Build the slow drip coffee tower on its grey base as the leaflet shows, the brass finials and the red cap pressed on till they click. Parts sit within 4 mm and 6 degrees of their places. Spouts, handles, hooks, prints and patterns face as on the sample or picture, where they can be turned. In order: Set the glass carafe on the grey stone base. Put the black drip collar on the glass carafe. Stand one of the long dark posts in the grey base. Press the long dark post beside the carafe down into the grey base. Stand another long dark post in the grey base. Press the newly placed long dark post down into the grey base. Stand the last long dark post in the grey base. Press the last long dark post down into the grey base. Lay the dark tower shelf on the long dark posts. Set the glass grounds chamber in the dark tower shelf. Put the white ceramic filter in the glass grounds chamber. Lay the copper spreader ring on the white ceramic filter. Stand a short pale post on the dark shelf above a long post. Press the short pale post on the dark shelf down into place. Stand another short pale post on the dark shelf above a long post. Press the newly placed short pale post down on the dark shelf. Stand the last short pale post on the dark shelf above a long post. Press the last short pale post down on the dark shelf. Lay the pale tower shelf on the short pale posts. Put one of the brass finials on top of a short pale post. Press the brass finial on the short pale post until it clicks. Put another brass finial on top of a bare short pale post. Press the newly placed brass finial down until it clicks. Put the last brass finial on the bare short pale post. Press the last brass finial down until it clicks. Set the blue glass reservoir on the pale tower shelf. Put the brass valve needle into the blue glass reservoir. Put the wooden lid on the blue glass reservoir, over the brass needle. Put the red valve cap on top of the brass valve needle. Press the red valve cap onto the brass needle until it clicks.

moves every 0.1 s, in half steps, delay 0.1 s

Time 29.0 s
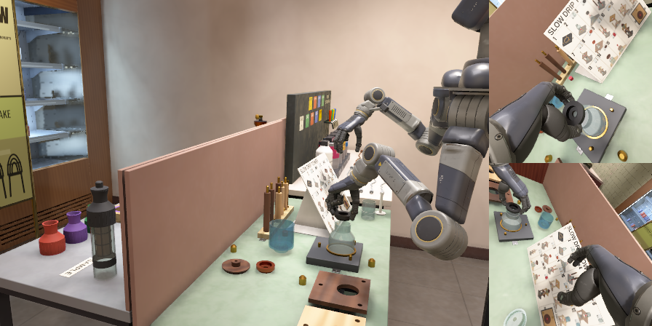C512 R604567625500600500406500467065t515507624i524587626m506587625r490540566l479539560e691560637 L580604540500600500565500424049t515485624i524421625m507421625r490458559l479459553e609584449

L502502496t500493499i500502500
L500508494t501490499i500504500m500505499r500500499
L502512496t501489499r500499498l500499498
L503512497t500491499
L500512497r500499498
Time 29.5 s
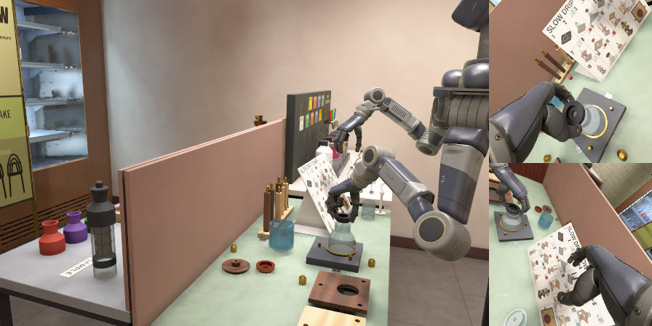C512 R604567625500600500406500467065t515507624i524587626m506587625r490540566l479539560e691560637 L580606539500600500565500424048t515484624i524420625m507421625r490458558l478459552e611584447

L500512497t500493499i499503500m500504500
L501512499l501500500
L504510499t500494500
L503508497r500500501
Ll501501501
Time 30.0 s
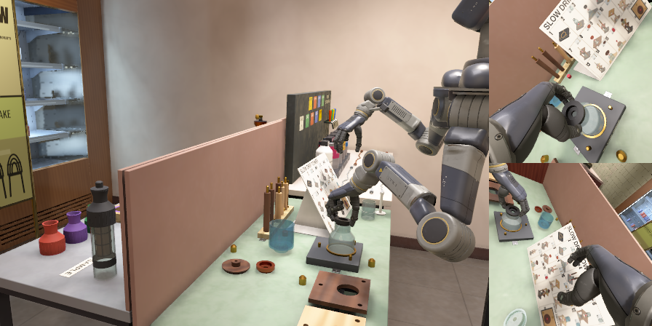C512 R604567625500600500406500467065t515507624i524587626m506587625r490540566l479539560e691560637 L580609539500600500565500424049t515485625i524420626m507421625r490457557l478458552e612584446

Lt500494499r500501501
Li500502500
Lt500495499m500503499r500501501l500500501
Lr500500501
hold
Lt500497500i500501500m500502500
L501498499t500499500i500499500m500500501r500500499l500500499
L501488499t500501500i500498500m500498500
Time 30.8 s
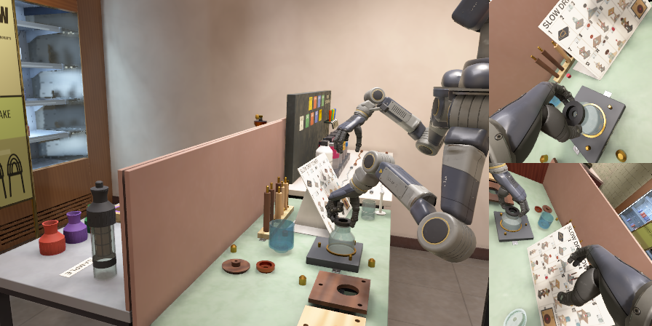C512 R604567625500600500406500467065t515507624i524587626m506587625r490540566l479539560e691560637 L580609539500600500565500424050t515485624i524420626m507420626r490458559l478459553e612584446

L501472499t500503500i500497500m500497500
L491456505t500504500i500496500m500496500e468496522
L474444516t500508500i500493500m500493500r500500502l500500502e443488535
L454446533499502499500t500508500m500494500r500501505l501501504e421474545
L432458551500504500500l500500503e411462549
